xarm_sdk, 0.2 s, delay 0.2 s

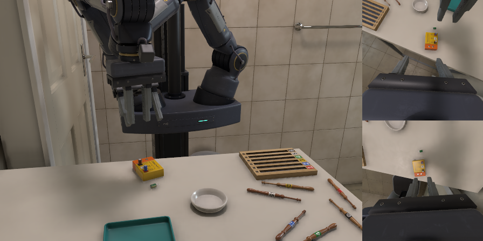R 573 -209 140, 0 0 -100, 24 -97 0, 24. L 464 -187 96, 58 15 -80, 23 -97 -1, 72. Camera 1206 -264 357, -92 21 -34, 23 97 -1
right.set_servo_cartesian([572.7, -208.6, 139.8, -179.8, 0.2, 13.6])
right.set_gripper_position(184)
left.set_servo_cartesian([463.7, -186.5, 95.7, -179.4, -36.9, 13.2])
left.set_gripper_position(556)

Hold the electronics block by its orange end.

right.set_servo_cartesian([597.4, -203.9, 93.0, -180.2, -0.1, 14.5])
left.set_servo_cartesian([516.0, -208.9, 61.6, -179.9, -40.0, 14.5])
